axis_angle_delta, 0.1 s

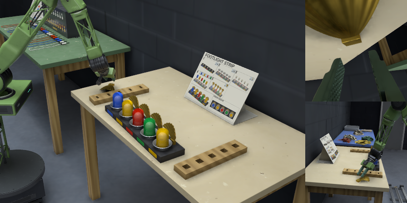R 714 122 50, 16 69 -71, -97 23 0, 40. Base. Camera 989 -2031 959, 0 90 -44, 100 1 0

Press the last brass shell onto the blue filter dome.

position: 0.0 0.0 0.0; rotation: 0.01 -0.27 0.96 0.3
base: 0.0 0.0 0.0
